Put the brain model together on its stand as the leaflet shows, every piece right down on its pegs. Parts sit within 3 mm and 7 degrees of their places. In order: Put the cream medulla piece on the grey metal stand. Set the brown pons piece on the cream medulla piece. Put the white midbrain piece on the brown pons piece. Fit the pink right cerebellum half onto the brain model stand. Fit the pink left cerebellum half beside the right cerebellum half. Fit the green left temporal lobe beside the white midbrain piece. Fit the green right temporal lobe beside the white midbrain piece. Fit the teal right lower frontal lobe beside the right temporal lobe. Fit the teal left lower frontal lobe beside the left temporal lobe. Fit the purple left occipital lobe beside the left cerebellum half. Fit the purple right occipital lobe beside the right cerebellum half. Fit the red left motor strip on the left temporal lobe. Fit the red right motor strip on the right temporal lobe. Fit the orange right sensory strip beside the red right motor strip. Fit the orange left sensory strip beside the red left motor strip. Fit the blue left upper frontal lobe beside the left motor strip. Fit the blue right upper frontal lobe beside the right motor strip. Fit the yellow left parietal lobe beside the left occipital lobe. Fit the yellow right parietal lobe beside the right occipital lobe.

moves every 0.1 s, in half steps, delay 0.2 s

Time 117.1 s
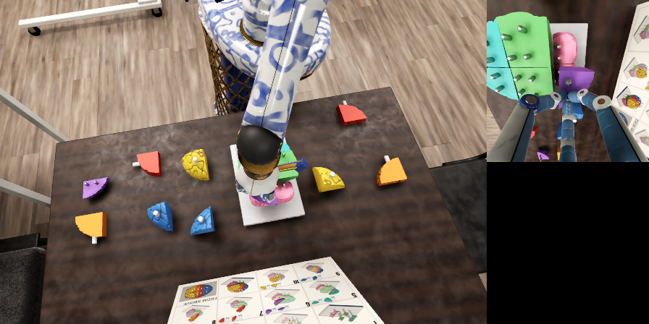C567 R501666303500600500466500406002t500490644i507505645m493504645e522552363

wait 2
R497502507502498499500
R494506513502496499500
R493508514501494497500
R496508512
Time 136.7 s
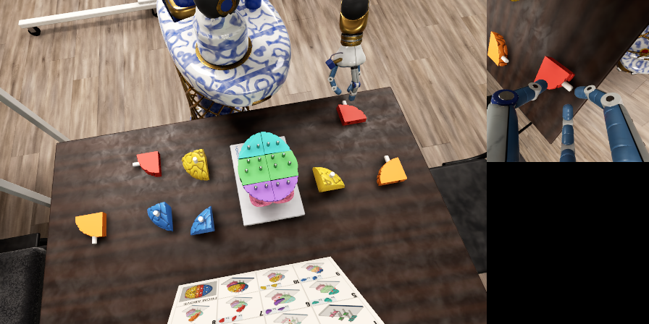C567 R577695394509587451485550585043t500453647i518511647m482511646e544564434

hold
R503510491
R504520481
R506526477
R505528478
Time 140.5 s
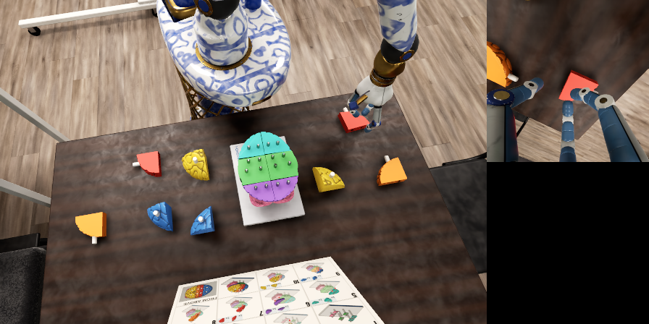C567 R582686365501600494483506598036t500449647i512506647m488507647e536556371

hold
hold
hold
Rt500522500i509505499m490506500
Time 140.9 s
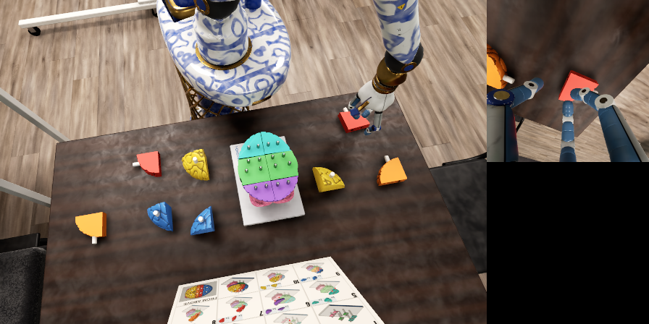C567 R582687364500600500483500599036t500449647i512507647m488507647e535558366

Rt500523500
Rt500521499i510506499m490506500
Rt500509499i506504500
hold
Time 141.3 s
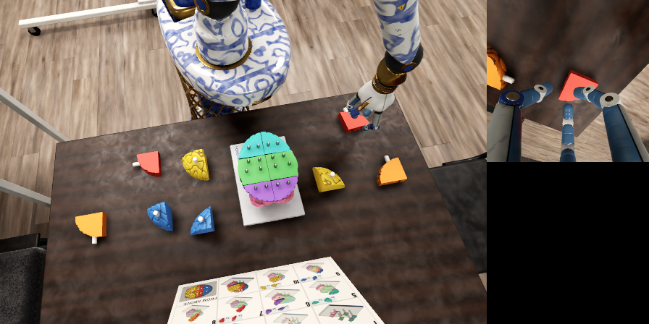C567 R582687365500600500483500599034t500468647i518510646m481511646e535558365

hold
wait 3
R500486500t500505500i497498500m504497500
R499474506497500499500
R493470519488498496500t500505500m504497500
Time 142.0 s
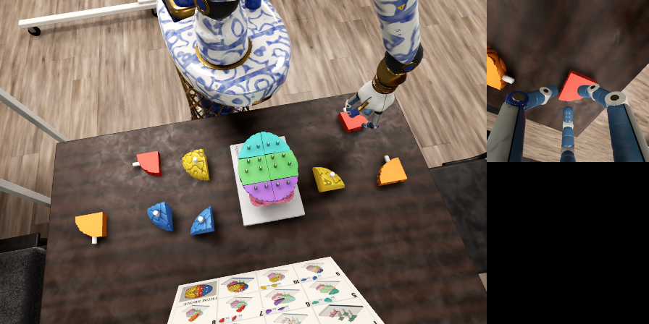C567 R582687365500600500483500599037t500473646i522513646m477513647e535558365

R490474535478496493500t500503500i497498500m503498500
R484486559466492492500t500507497i491495496m510495495
R480502575456490491500t500501500i499500500m502500500e533476670
R481524577455492489500t500505498i495497498m506497497e540506684
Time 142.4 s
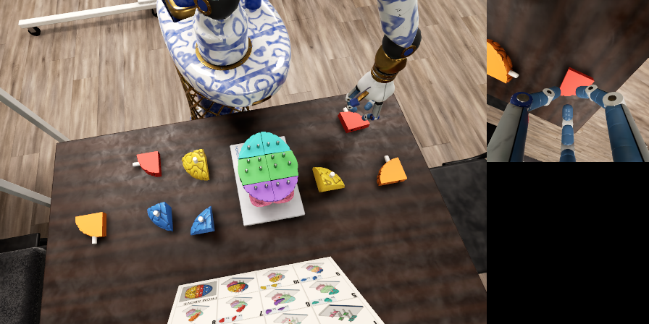C567 R581682368503600492481509598027t500479646i519511646m481510647e533552374

R484544566460494490500t500510496i488493494m512493494e541536682
R487552549468494492500t500498501i502501502m497501502
R490548535475496495500m494503503
R493536522483498497500
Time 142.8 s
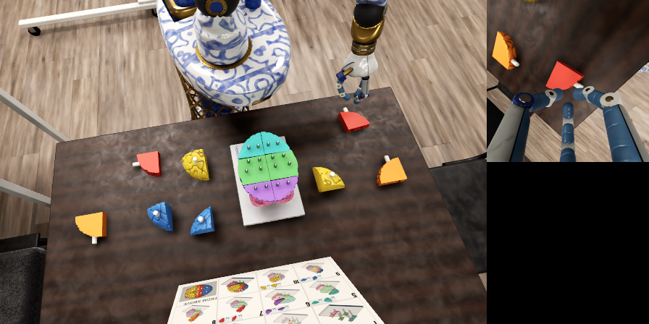C567 R578686382511593464477538590013t500485644i513508644m488507643e541552410

R498524511491498497500
R499512506494498499500
hold
hold
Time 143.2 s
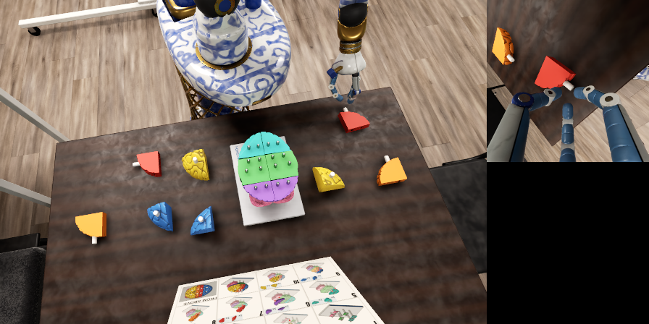C567 R576694387514587453477550584023t500480646i517510647m483509646e544562429

R500500500
hold
hold
Rt500487500i501500500m499501500
Rt500480501
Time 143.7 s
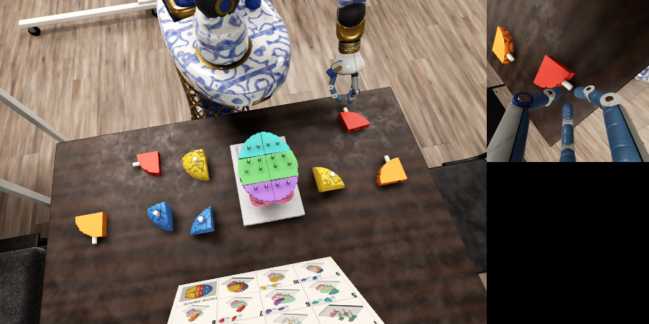C567 R576694387514586452476551583024t500480646i517510647m483510646e545563430

Rt500479501
Rt500480500
hold
Rt500492499
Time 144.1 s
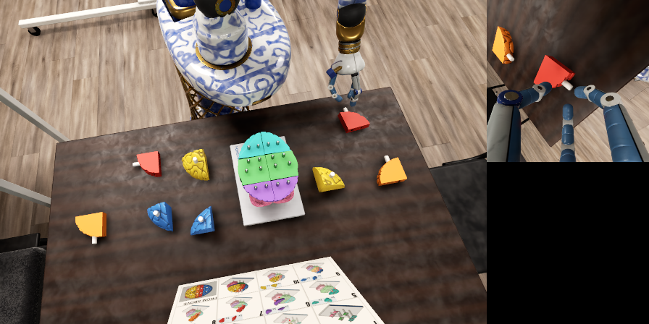C567 R576694387514586452476551583038t500460647i518510647m482511646e545563430

hold
hold
hold
R502510489
R506522480501502502500
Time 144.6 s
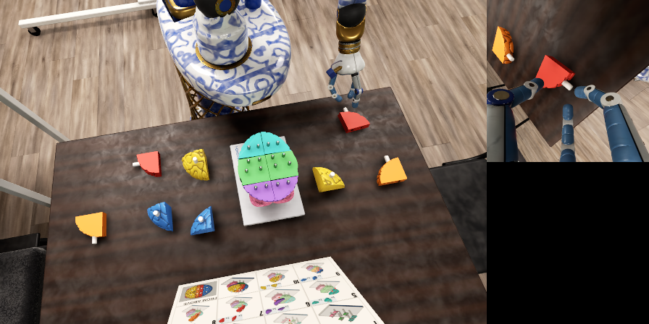C567 R576694387514586452476551583045t500450647i518510647m482511646e545563430

R506528477
R506528477
R505524482
R504520488
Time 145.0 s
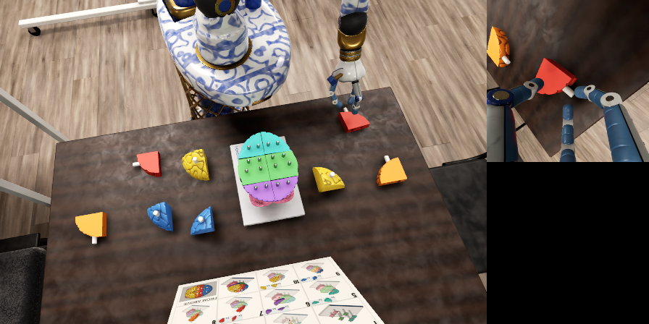C567 R577699383513587452476550583045t500450647i518510647m482511646e548566429

hold
R499502498
hold
R500500500
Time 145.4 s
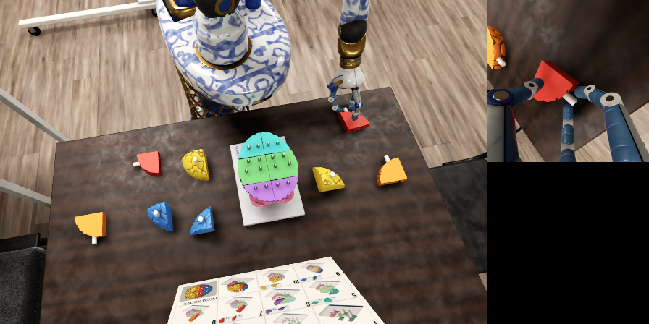C567 R578703381513587452476550583045t500450647i518510647m482511646e550571431

Ri494497500m506496500
hold
Ri494497500
hold
Ri497499499m503499500
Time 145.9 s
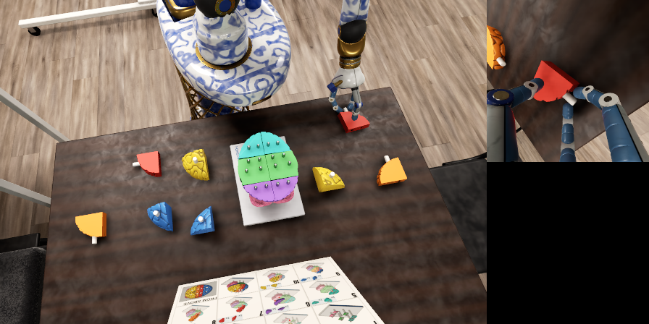C567 R578703381513587452476550583040t500450647i515508647m485508647e550571431

Ri496498498m505498499
Ri495498498m506498499
Ri494497497m507498498
Ri493498497m508498497
Ri492498496
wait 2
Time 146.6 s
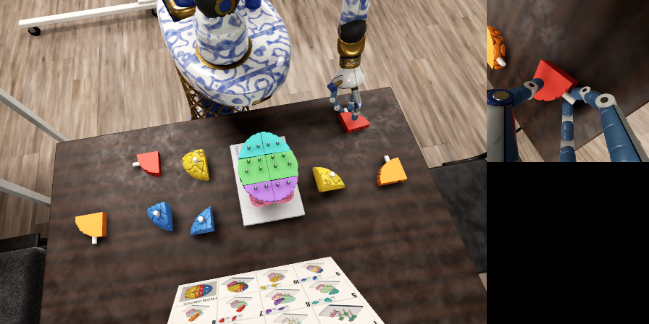C567 R578703381513587452476550583036t500450646i513506647m488506647e550571431

R501486497
R503472493
R505458485
R505452475
R508452466
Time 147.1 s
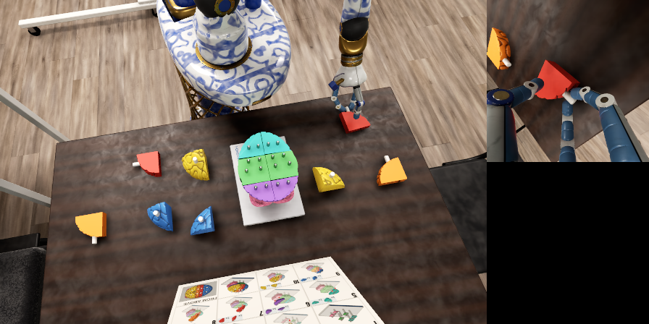C567 R578699380513587452476550583035t500450646i513506647m488506647e549568429

R511456459
R515464454509500503500
R515470450522500507500
R514480448535502510500e475470339
